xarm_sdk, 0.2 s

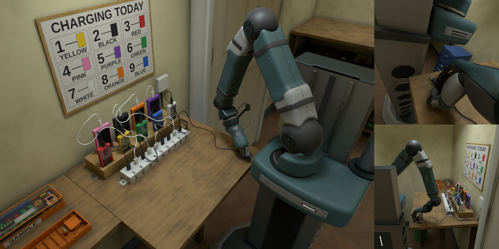R -31 -205 -4, -28 25 -93, 68 74 0, 11, tips 18 28 106, 17 65 108, 6 43 74. Base. Camera 743 192 749, -59 -56 -59, -69 73 0
arm.set_servo_cartesian([-30.8, -204.6, -4.0, -179.8, -22.1, 137.5])
arm.set_gripper_position(98)
arm.move_thumb(17.8, 28.2, 106.2)
arm.move_index(17.4, 65.3, 107.6)
arm.move_middle(6.3, 43.3, 74.1)
base.move(0.0, 0.0, 0.0)

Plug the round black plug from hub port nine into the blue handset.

arm.set_servo_cartesian([-30.7, -204.4, -6.4, -179.9, -22.1, 137.5])
arm.set_gripper_position(52)
arm.move_thumb(17.6, 31.2, 106.9)
arm.move_index(18.4, 60.4, 107.6)
arm.move_middle(6.3, 43.3, 74.0)
